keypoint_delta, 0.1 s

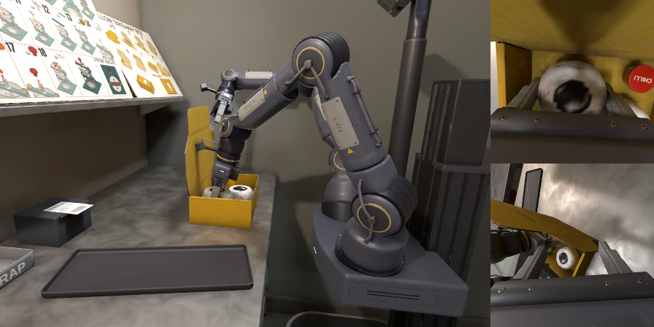R -110 125 1062, -22 74 -64, -36 55 75, 80. L -80 317 832, -26 97 3, 12 0 99, 91. Base. Camera 365, 1 24 97, 100 -3 0

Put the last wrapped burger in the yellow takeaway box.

R500500500 L500519500501500512498499486 B500500500
